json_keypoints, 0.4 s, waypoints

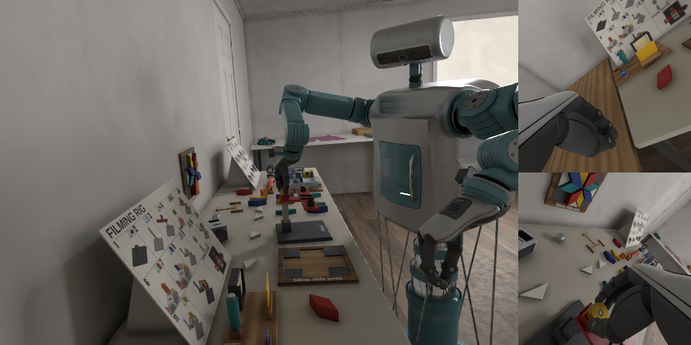R 462 -172 166, 3 0 -100, 0 -100 0, 23, tips 16 27 124, 24 64 126, 6 66 125. L 407 482 154, 0 0 -100, -100 -1 0, 0, tips 14 -44 124, 24 -51 125, 6 -53 125. Base. Camera 797 906 454, -22 -96 -19, -97 24 -8
{"right": {"points": [458.8, -171.5, 286.2, 461.8, -150.3, 166.2, 462.0, -193.3, 166.3], "thumb": [16.0, 27.2, 124.2], "index": [23.6, 64.2, 125.5], "middle": [6.1, 66.3, 125.2]}, "left": {"points": [406.4, 481.6, 274.1, 396.7, 482.1, 154.1, 416.7, 482.3, 154.1], "thumb": [14.4, -43.8, 123.7], "index": [24.2, -50.7, 125.3], "middle": [6.4, -52.9, 125.0]}, "base": [0.0, 0.0, 0.000]}

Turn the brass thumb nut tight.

{"right": {"points": [460.1, -172.4, 285.3, 455.6, -149.4, 165.2, 468.9, -195.5, 165.4], "thumb": [15.4, 25.4, 124.3], "index": [23.5, 67.1, 125.7], "middle": [6.0, 69.3, 125.4]}, "left": {"thumb": [15.4, -46.9, 122.8], "index": [23.7, -48.5, 125.1], "middle": [6.3, -51.4, 124.9]}, "base": [-0.1, -0.2, 0.000]}
